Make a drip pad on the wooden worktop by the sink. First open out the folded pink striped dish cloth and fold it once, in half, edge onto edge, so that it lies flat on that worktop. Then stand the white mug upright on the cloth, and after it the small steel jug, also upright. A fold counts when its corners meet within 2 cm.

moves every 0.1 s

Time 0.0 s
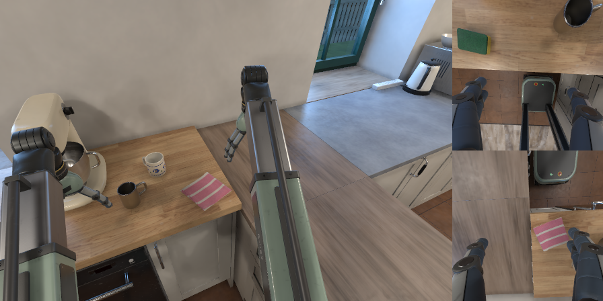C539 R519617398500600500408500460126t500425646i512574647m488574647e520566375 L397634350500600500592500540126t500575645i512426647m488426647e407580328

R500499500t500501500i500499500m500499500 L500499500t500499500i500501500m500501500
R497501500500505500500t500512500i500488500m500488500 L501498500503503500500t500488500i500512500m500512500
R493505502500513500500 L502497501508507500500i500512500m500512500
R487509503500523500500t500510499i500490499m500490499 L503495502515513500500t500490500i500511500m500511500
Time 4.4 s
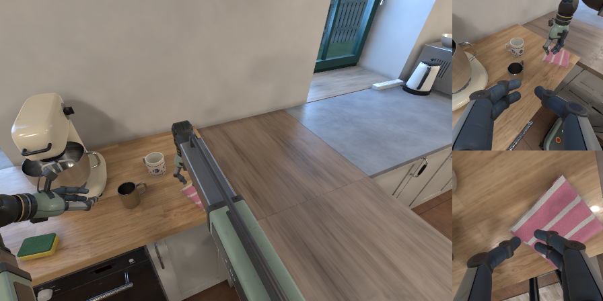C539 R464668412500600500600500501021t500480645i512518646m488518646e474609390 L403626356532564570591500458021t500520646i512482646m488482646e399593295

hold
hold
R500501500
R498509501500501500500
R496517503
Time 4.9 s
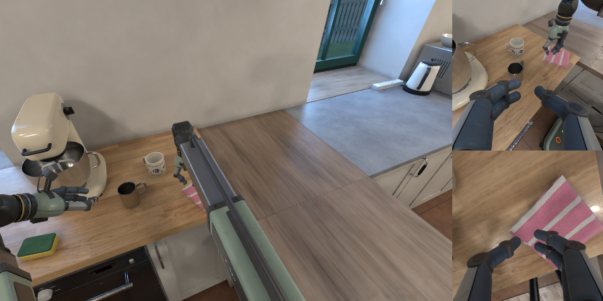C539 R463670412500600500600500501021t500480645i512518646m488518646e474609390 L403626356532564570591500458021t500520646i512482646m488482646e399593295

R496521503
R497520502
R499514500
hold
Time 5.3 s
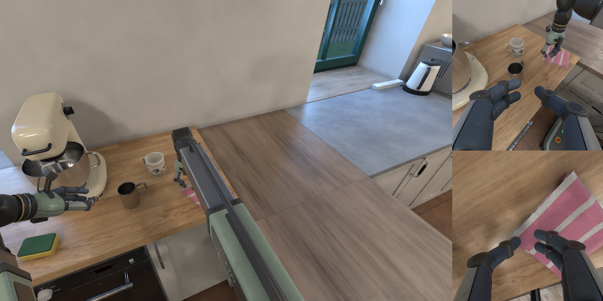C539 R463676413500600500600500500021t500480645i512518646m488518646e473615390 L403626356532564570591500458021t500520646i512482646m488482646e399593295

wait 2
R500499500
hold
R500500500
R500503500
R500505500
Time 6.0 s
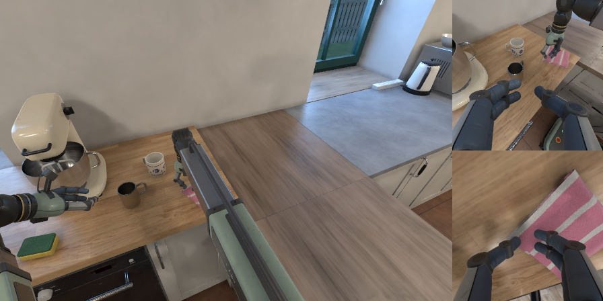C539 R462677413500600500600500500021t500480645i512518646m488518646e473615390 L403626356532564570591500458021t500520646i512482646m488482646e399593295

R500506500
R500506500
R500507500
R500507500
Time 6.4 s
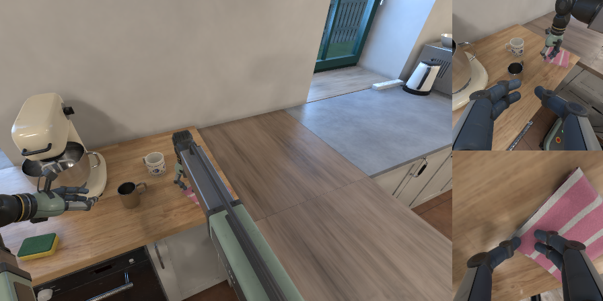C539 R462679413500600500600500500021t500481645i512518646m488518646e473617390 L403626356532564570591500458021t500520646i512482646m488482646e399593295

R500499500
hold
Rt500499501
hold
hold
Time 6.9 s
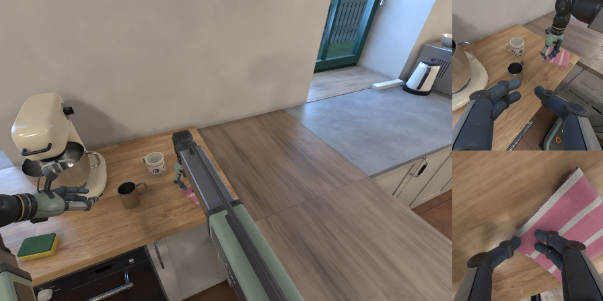C539 R462678413500600500600500500021t500481645i512519646m488519646e473617390 L403626356532564570591500458021t500520646i512482646m488482646e399593295

Rt500499501
Rt500503500i500497500m500497500
R501500500t500505500i500495500m500495500
Rt500505500
R501500500t500505500i500495500m500495500
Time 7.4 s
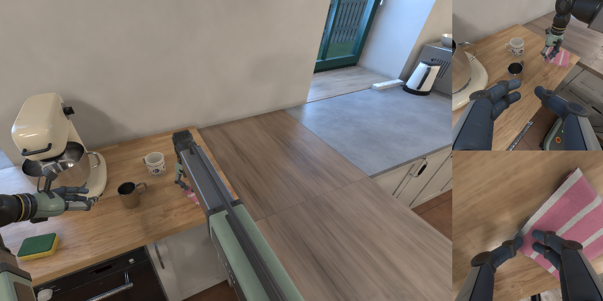C539 R462678413500600500600500500012t500485645i512515647m488514646e473617391 L403626356532564570591500458021t500520646i512482646m488482646e399593295

Rt500505500i500495500m500495500
Rt500505500i500495500m500495500
Rt500505500i500495500m500495500
Rt500505500i500495500m500495500
